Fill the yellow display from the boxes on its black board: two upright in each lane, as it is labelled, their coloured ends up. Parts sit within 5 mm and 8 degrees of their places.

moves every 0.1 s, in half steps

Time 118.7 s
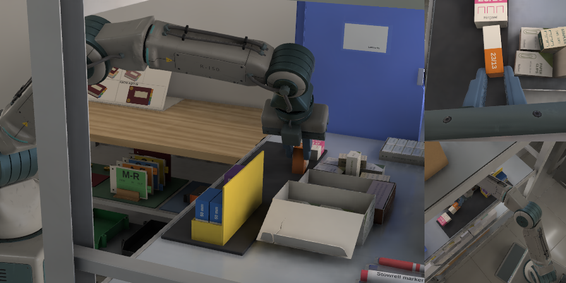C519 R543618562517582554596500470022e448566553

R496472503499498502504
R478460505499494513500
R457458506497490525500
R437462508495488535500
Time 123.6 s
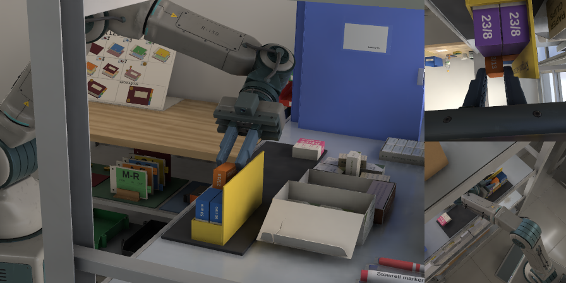C519 R509605515467550420592500462022e444553576

R496516494513500495500
R496510494511500496500
hold
hold
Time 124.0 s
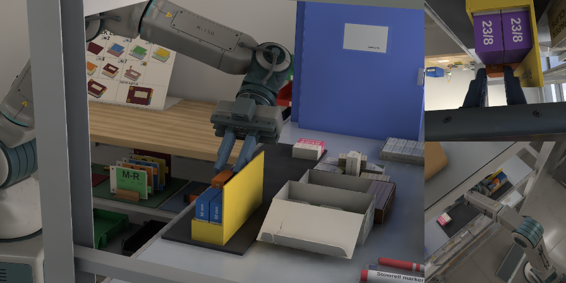C519 R508608513468557424592500462022e442552575

hold
R500500500500500500510
R500500500500500500507
R501498503
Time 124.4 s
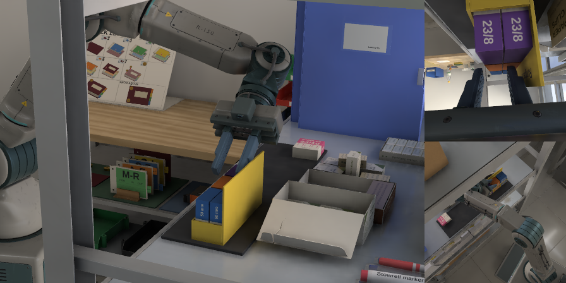C519 R508608513469557424592500462029e442552575

R507490514
R507480528
R492460536498500495500
R471444537495500491540
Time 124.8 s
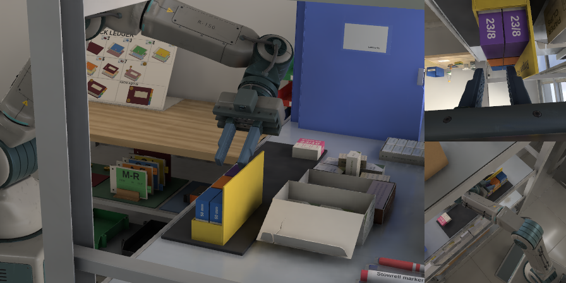C519 R509604518469557424592499462029e441551577

R451446534495500491540
R438460533498500495540
R429476529500500500540
R422486525503500504521
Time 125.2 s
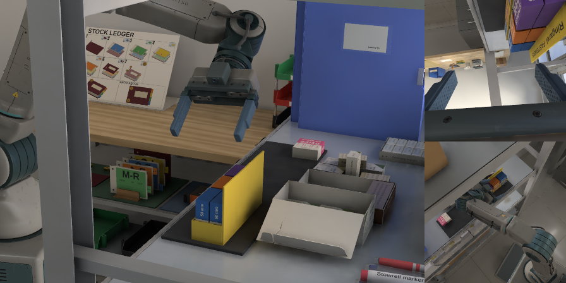C519 R497595525472557423592494462109e428543584

R421494523502502505500
R427500519504502506500
R440504516503502508500
R450506512
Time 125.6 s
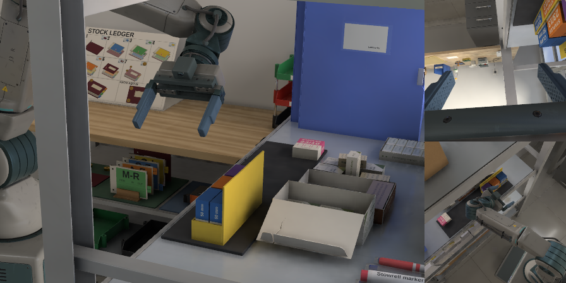C519 R484594529470557424592498462110e416539589

R471504506501500503500
hold
hold
hold
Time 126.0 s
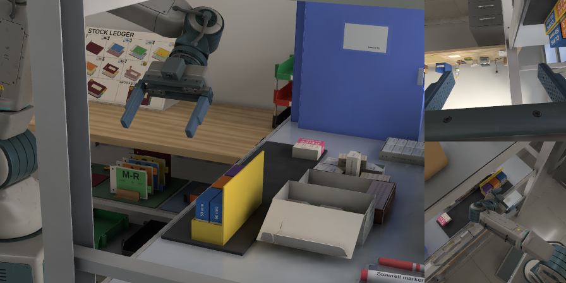C519 R479595530469557424592500462110e413538590

hold
hold
hold
hold
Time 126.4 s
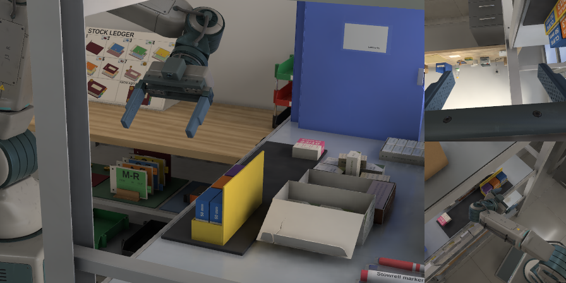C519 R479595530469557424592500462110e413538590

hold
hold
hold
hold
